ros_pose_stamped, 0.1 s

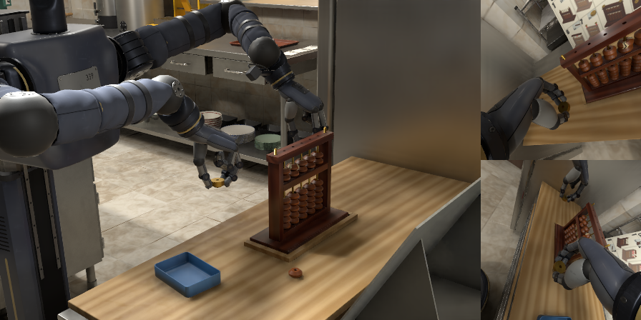R 434 16 153, 0 0 -100, 57 82 0, 20, tips 15 30 124, 23 64 125, 6 65 125, -10 43 55, -22 42 51. L 516 283 169, 0 1 -100, -100 -3 0, 20, tips 15 -30 124, 24 -65 125, 6 -65 125, -10 -43 56, -22 -41 51. Base. Camera 1025 -986 614, -44 83 -34, 89 46 -3
right_pose: {position: {x: 0.4337, y: 0.0161, z: 0.1525}, orientation: {x: -0.300, y: -0.954, z: 0.002, w: 0.000}}
right_gripper: {position: 0.0203}
right_thumb: {thumb_x: 0.0147, thumb_y: 0.0295, thumb_z: 0.1239}
right_index: {index_x: 0.0233, index_y: 0.0644, index_z: 0.1254}
right_middle: {middle_x: 0.0058, middle_y: 0.0653, middle_z: 0.1250}
right_ring: {ring_x: -0.0098, ring_y: 0.0429, ring_z: 0.0555}
right_little: {little_x: -0.0219, little_y: 0.0420, little_z: 0.0507}
left_pose: {position: {x: 0.5164, y: 0.2830, z: 0.1692}, orientation: {x: -0.717, y: 0.697, z: 0.003, w: 0.002}}
left_gripper: {position: 0.0202}
left_thumb: {thumb_x: 0.0151, thumb_y: -0.0299, thumb_z: 0.1239}
left_index: {index_x: 0.0238, index_y: -0.0649, index_z: 0.1249}
left_middle: {middle_x: 0.0059, middle_y: -0.0651, middle_z: 0.1248}
left_ring: {ring_x: -0.0101, ring_y: -0.0432, ring_z: 0.0560}
left_little: {little_x: -0.0217, little_y: -0.0414, little_z: 0.0513}
base: {forward: 0.0000, left: 0.0000, turn_left: 0.000}

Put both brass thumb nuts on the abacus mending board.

right_pose: {position: {x: 0.4270, y: 0.0147, z: 0.1148}, orientation: {x: -0.430, y: -0.903, z: 0.002, w: 0.000}}
right_gripper: {position: 0.0057}
right_thumb: {thumb_x: 0.0156, thumb_y: 0.0407, thumb_z: 0.1208}
right_index: {index_x: 0.0229, index_y: 0.0602, index_z: 0.1243}
right_middle: {middle_x: 0.0058, middle_y: 0.0590, middle_z: 0.1228}
right_ring: {ring_x: -0.0100, ring_y: 0.0424, ring_z: 0.0560}
right_little: {little_x: -0.0214, little_y: 0.0416, little_z: 0.0512}
left_pose: {position: {x: 0.5080, y: 0.2884, z: 0.1412}, orientation: {x: -0.610, y: 0.793, z: 0.000, w: 0.001}}
left_gripper: {position: 0.0051}
left_thumb: {thumb_x: 0.0158, thumb_y: -0.0425, thumb_z: 0.1203}
left_index: {index_x: 0.0226, index_y: -0.0582, index_z: 0.1231}
left_middle: {middle_x: 0.0059, middle_y: -0.0595, middle_z: 0.1228}
left_ring: {ring_x: -0.0104, ring_y: -0.0426, ring_z: 0.0561}
left_little: {little_x: -0.0211, little_y: -0.0409, little_z: 0.0517}
